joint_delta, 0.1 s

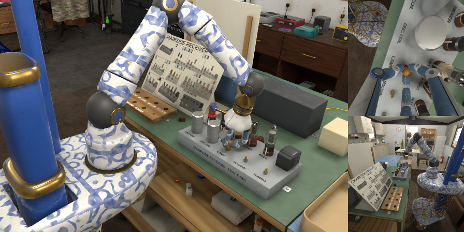R joints -4 37 -46 112 47 59 -61, 421 -157 882, 5 23 -97, 99 -14 1, 12, tips 0 -14 147, 12 7 147, -11 7 146. Torso joints 506. Base. Camera -355 -711 1528, 59 63 -51, 74 -67 3

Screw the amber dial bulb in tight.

R474519460502530523734488t500509496i487494493m510493495 B500500500
